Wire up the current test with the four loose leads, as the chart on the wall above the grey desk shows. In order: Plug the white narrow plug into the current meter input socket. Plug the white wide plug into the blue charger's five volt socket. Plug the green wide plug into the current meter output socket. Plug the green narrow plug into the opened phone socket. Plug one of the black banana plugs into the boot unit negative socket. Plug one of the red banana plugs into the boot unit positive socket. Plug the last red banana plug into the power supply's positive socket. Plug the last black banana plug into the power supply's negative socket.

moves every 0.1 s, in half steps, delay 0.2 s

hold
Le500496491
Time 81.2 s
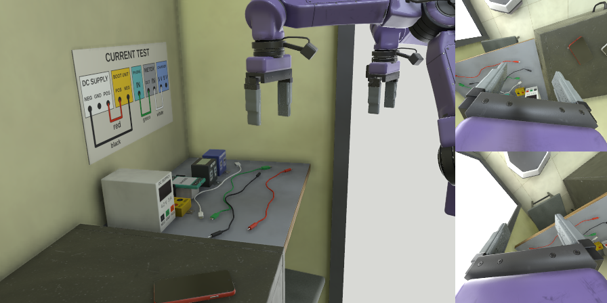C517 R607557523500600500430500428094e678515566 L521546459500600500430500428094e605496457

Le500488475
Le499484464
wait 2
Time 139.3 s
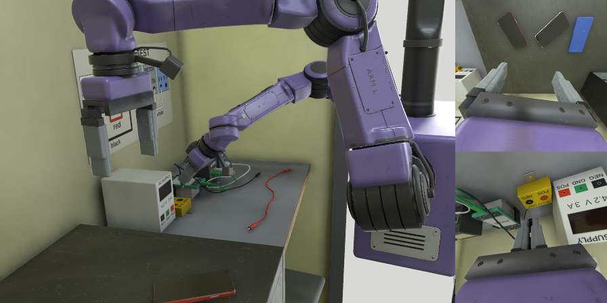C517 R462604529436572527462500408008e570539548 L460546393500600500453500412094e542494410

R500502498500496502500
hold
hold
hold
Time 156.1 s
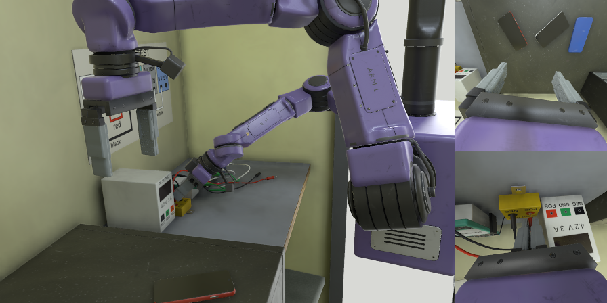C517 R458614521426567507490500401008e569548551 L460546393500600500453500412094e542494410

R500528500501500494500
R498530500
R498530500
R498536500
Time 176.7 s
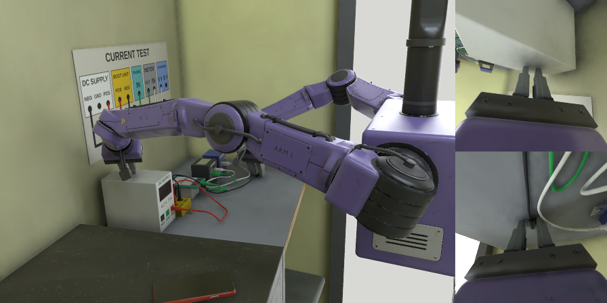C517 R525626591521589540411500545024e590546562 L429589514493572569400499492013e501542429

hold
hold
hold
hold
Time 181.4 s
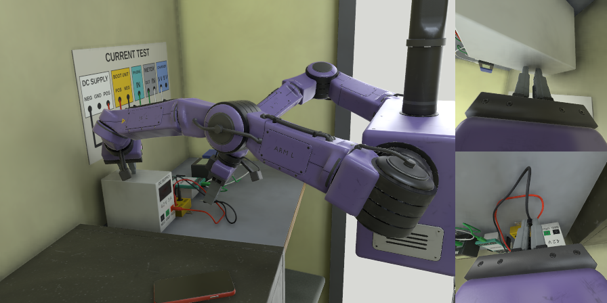C517 R482611502457589515468500405008e567538545 L429589514493572569400499492013e501542429

R437528460
R432528459
R433526463
R438520476
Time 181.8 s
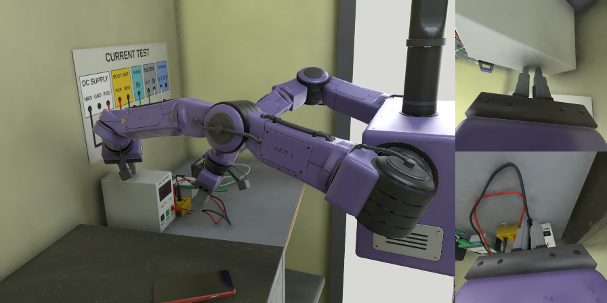C517 R472615495458589515468500405008e558541537 L429589514493572569400499492013e501542429

R445514491
R454510503
R461506508
R469506510
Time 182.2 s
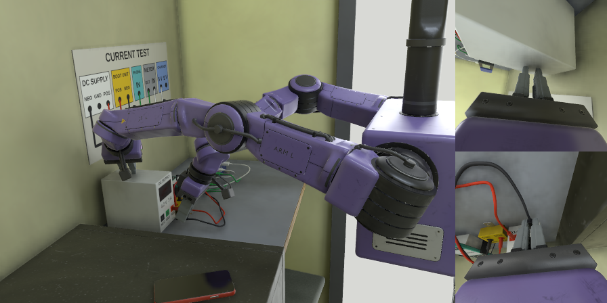C517 R463617492458589515468500405008e552545530 L429589514493572569400499492013e501542429

R475506507
R479504508
R481504508
R483504508
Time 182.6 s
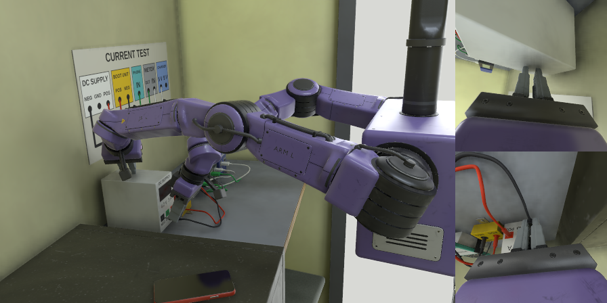C517 R459617493457589514468500405008e551547528 L429589514493572569400499492013e501542429

R485506505
R487504505
hold
hold
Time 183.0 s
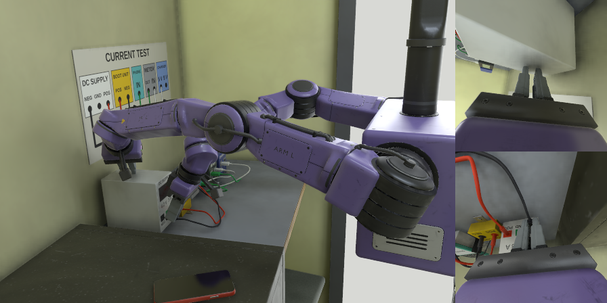C517 R458617493458589514469500405008e550548527 L429589514493572569400499492013e501542429

R485504507 L500546500
R481504508 L500548500
R478504511500500502500 L500552500
R474506512501500504500 L500556500
R470506512501502506500
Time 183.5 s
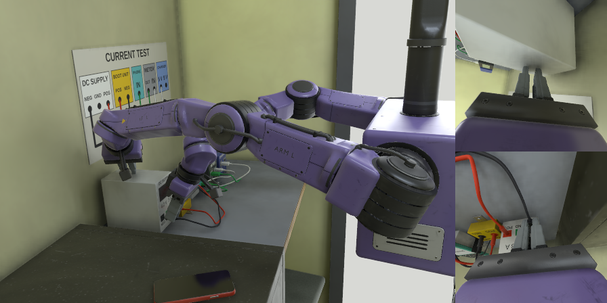C517 R458617493458590514468500405008e550548526 L429589514493572569400498492013e501542429

R470506512
R468506513501500506500
R464506516
R461506516
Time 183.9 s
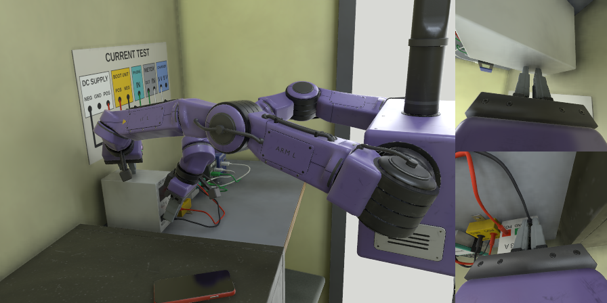C517 R457617493458590514468500405008e549549525 L429589514492571570400497492012e501542429

R457506517504500507500
hold
hold
hold
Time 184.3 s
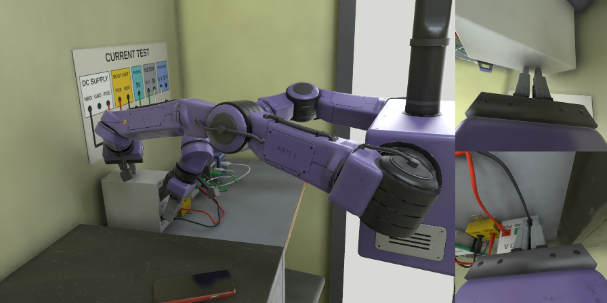C517 R456617493459590514468500405008e549549524 L429589514492571570400497491012e501542429

R455506520502498512500 L500558500
R453506520 L500562500
R453506522501498514500 L500564500
R455506522 L500566500
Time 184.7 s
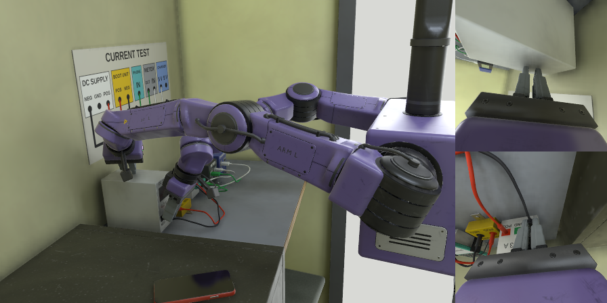C517 R455618494458589515468500405008e549550524 L429589514491571570400497491012e501542429

hold
hold
R452506522 L500530500495502495500
L500498500498500500500e519454504
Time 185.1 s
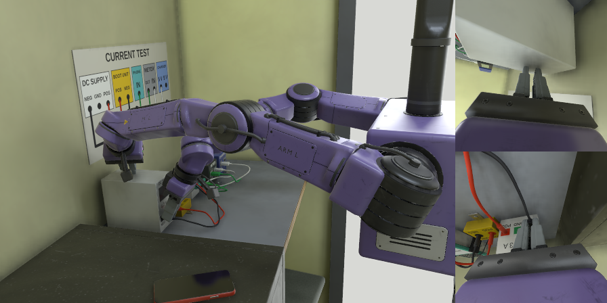C517 R455618494457589514468499405008e549550525 L429589513491571570400496491012e501542429

R470504514503500505500 L500474502e523452503
R493502506502502500510 L495454503500500500500e517464503
R503500504502500500508 L492446502
R506498501 L498446500500502498536
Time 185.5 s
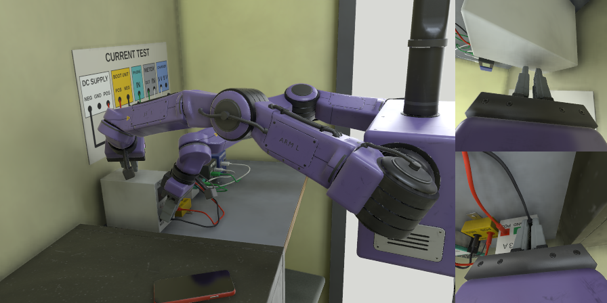C517 R454618494458590514468500405012e549550524 L430586513490570570401495491013e503536429

R513474495 L504444499
R523446493 L504452497
R524416495 L502470498
R524402507500500500533
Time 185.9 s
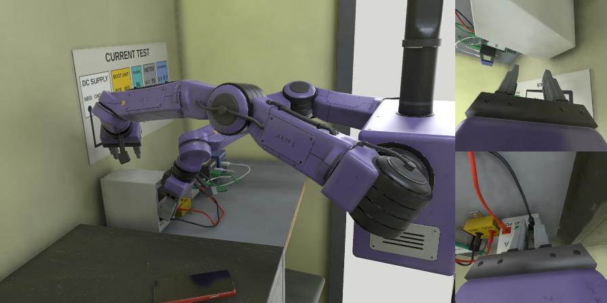C517 R456614494458590514468500405017e550546526 L429576514491571570400496491049e504533428

R536408533500500500500
R555426560
R572450581
R578468588
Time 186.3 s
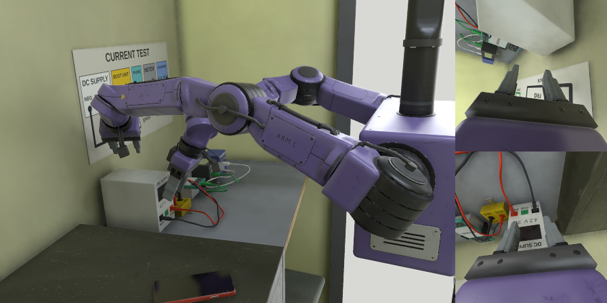C517 R462598498457589514468500405050e557536533 L429574513491571570400496492049e504533428

R575482585e575490576
R567488576
R556490564
R545492552
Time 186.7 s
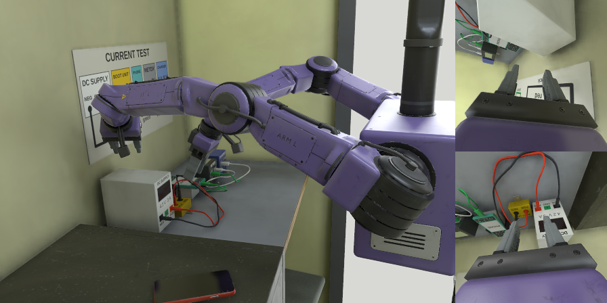C517 R474593511457589514468500405050e568533543 L430574514491571570400496492049e504533428

R529496531
L500500500
R503502504
hold
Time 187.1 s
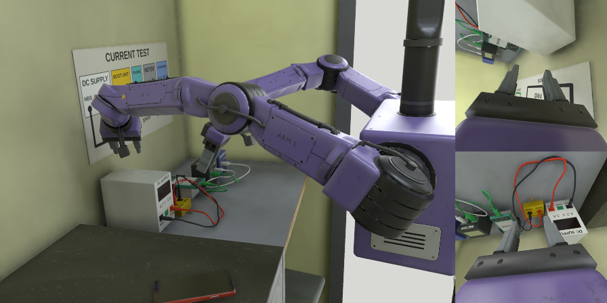C517 R481592520457589514468500405050e578532551 L430574514491571570400496492049e504533428

hold
hold
hold
R502498500
R504498499
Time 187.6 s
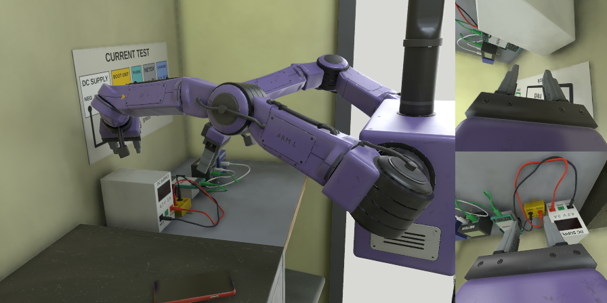C517 R481592520458589514468500405050e578532551 L429574514491571570400496492049e504533428

R506496499
hold
hold
hold
L500500500
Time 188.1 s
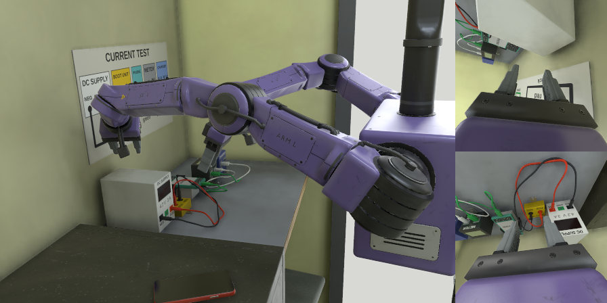C517 R482591520458589514468500405050e579532552 L429574514491571570400496492049e504533428

hold
hold
hold
hold
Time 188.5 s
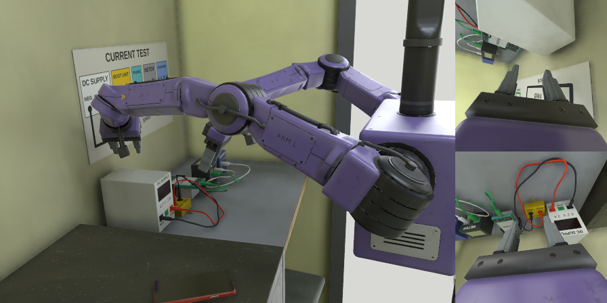C517 R482591520458589514468500405050e579532552 L429574514491571570400496492049e504533428

hold
hold
hold
hold
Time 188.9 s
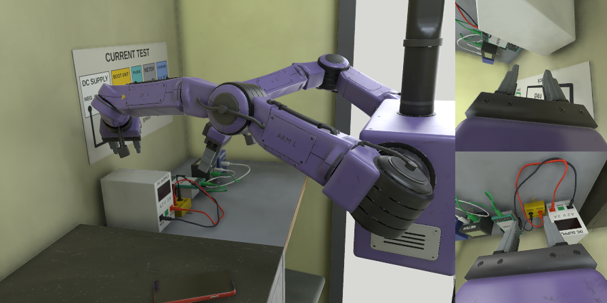C517 R482591520458589514468500405050e578532552 L429574514491571570400496492049e504533428

done
